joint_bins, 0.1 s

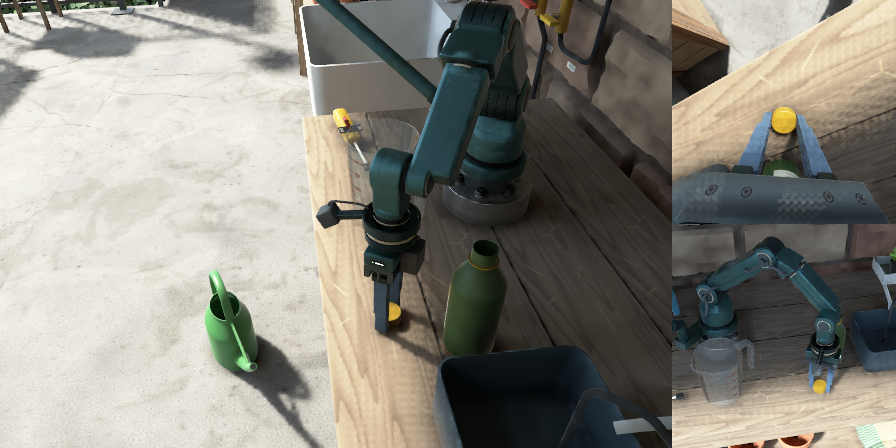R joints -10 43 89 0 49 -93, 333 21 15, 0 0 -100, -97 -24 0, 34. Camera 749 290 572, -59 -51 -63, -63 78 -3

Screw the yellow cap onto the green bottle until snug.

127 123 125 128 136 124 78
